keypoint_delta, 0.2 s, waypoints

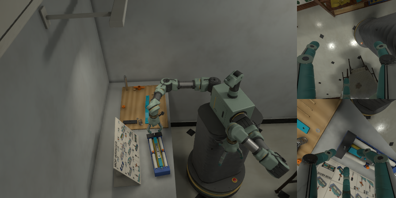R -40 1480 1144, -1 100 -2, 18 -2 -98, 60, tips 0 -38 147, 33 19 147, -33 19 147. L 402 1295 788, 0 100 0, -29 0 96, 142, tips 0 82 147, 71 -41 147, -71 -41 147. Base. Camera 1624, -4 71 71, 100 6 0

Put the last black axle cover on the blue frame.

R499496499501500505502500496t500500500i500500500m500500500 L500500500499500500499500500 B500500500
